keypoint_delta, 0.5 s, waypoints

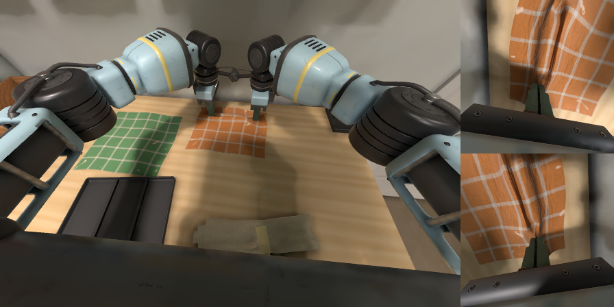R 91 399 440, 1 100 2, 14 -2 99, 2. L -68 399 466, 1 100 2, -14 2 -99, 2. Base. Head 5 55. Camera 431, 0 82 57, 100 0 0

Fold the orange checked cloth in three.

R497476473504500523503497513 L495475473503501524502498515 B500500500
